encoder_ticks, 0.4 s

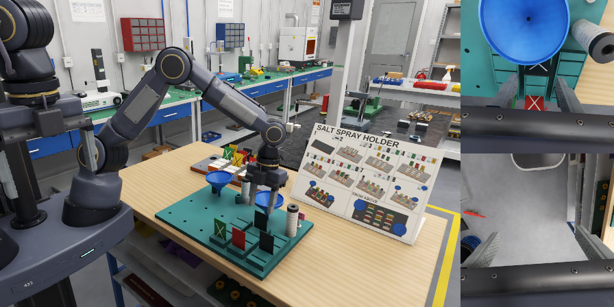R joints -44 19 -3 80 -14 94 42, 376 -30 381, 0 0 -100, 0 100 0, 110. L joints 19 32 -22 81 4 62 -128, 448 464 115, 0 -17 -98, 100 1 0, 55. Torso joints 578. Base. Camera 869 -176 601, -60 70 -39, 76 65 0
1546,2269,2010,2961,1889,3114,2521,110,2269,2414,1803,2969,2091,2758,588,55,578,0,0,2048

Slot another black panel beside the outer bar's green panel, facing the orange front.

1547,2269,2010,2962,1889,3112,2521,110,2281,2447,1804,2983,2103,2707,581,55,579,0,0,2048
